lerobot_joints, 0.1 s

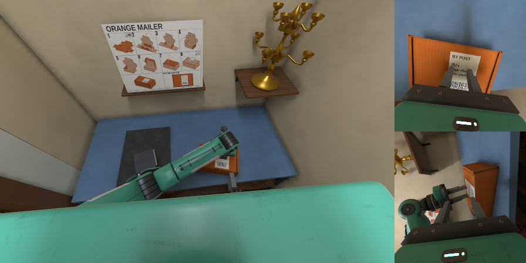R joints -44 8 -20 111 60 30 30, 322 -184 992, 98 -8 -16, -16 3 -99, 50. L joints 29 -9 -65 76 14 -89 51, 464 -171 956, 17 -4 -98, -25 -97 -1, 34. Torso joints 923. Base. Head -5 56. Camera 123 -7 1702, 56 -5 -83, -8 -100 0
{"right_j1.pos": -43.8, "right_j2.pos": 8.3, "right_j3.pos": -19.8, "right_j4.pos": 111.5, "right_j5.pos": 60.2, "right_j6.pos": 29.9, "right_j7.pos": 30.0, "right_grip.pos": 46, "left_j1.pos": 28.9, "left_j2.pos": -8.8, "left_j3.pos": -65.1, "left_j4.pos": 75.6, "left_j5.pos": 14.3, "left_j6.pos": -89.5, "left_j7.pos": 50.9, "left_grip.pos": 31, "t1.pos": 922.8, "forward.pos": 0.0, "left.pos": 0.0, "turn_left.pos": 0.0, "pan.pos": -4.7, "tilt.pos": 55.6}

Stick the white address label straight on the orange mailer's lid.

{"right_j1.pos": -47.8, "right_j2.pos": 11.3, "right_j3.pos": -18.0, "right_j4.pos": 115.8, "right_j5.pos": 60.9, "right_j6.pos": 29.8, "right_j7.pos": 31.2, "right_grip.pos": 46, "left_j1.pos": 28.5, "left_j2.pos": -8.9, "left_j3.pos": -65.3, "left_j4.pos": 73.8, "left_j5.pos": 14.0, "left_j6.pos": -87.9, "left_j7.pos": 50.6, "left_grip.pos": 31, "t1.pos": 922.9, "forward.pos": 0.0, "left.pos": 0.0, "turn_left.pos": 0.0, "pan.pos": -4.8, "tilt.pos": 55.6}
